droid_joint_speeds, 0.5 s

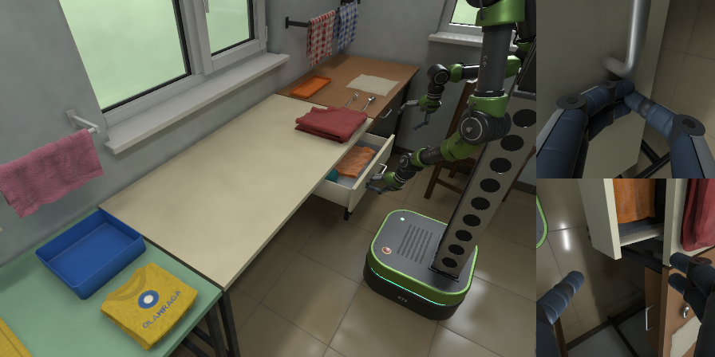R joints -29 -38 122 3 -90 29, 261 -156 236, 56 0 -83, 83 0 56, 87, tips 0 -53 146, 12 52 147, -12 52 147. L joints -35 -24 68 -17 -33 48, 299 168 38, 83 0 -56, -56 1 -83, 0, tips 0 7 144, 12 0 144, -12 0 144. Torso joints 722. Base. Camera 16 1336 979, 46 -64 -62, -82 -57 -3

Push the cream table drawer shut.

[0.00, 0.00, 0.00, 0.00, 0.00, 0.00, 0.30, 0.000, 0.000, 0.000, 0.000, 0.000, 0.000, 0.000, 0.000, 0.000, 0.29, 0.17, -0.16, 0.05, 0.12, -0.32, 1.00, 0.000, 0.000, 0.000, 0.000, -0.002, 0.000, 0.000, -0.002, 0.001, 0.000, 0.000, 0.000, 0.000]
